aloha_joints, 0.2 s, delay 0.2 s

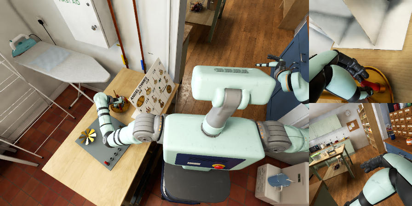R joints -3 85 20 138 -157 65 -64, 436 -323 1301, 71 60 -37, 65 -76 3, 81, tips 13 -10 103, 18 89 104, 3 90 105. L joints -3 43 26 83 107 -105 -43, 330 522 926, 3 6 -100, -62 78 3, 16, tips 12 -23 104, 20 -50 105, 6 -52 105. Torso joints 374. Base. Camera -234 143 1871, 54 11 -83, 11 -99 -6
[-0.054, 0.759, 0.461, 1.454, 1.876, -1.832, -0.750, 0.19, 0.012, -0.023, 0.104, 0.020, -0.050, 0.105, 0.006, -0.052, 0.105, -0.053, 1.479, 0.358, 2.414, -2.732, 1.127, -1.115, 1.00, 0.013, -0.010, 0.103, 0.018, 0.089, 0.104, 0.003, 0.090, 0.105, 0.374, 0.000, 0.000, 0.000]

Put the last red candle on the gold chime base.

[-0.054, 0.766, 0.460, 1.459, 1.883, -1.836, -0.741, 0.30, 0.013, -0.020, 0.104, 0.020, -0.058, 0.106, 0.006, -0.058, 0.105, -0.054, 1.479, 0.358, 2.414, -2.732, 1.127, -1.115, 1.00, 0.013, -0.010, 0.103, 0.018, 0.089, 0.104, 0.003, 0.090, 0.105, 0.374, 0.000, 0.000, 0.000]
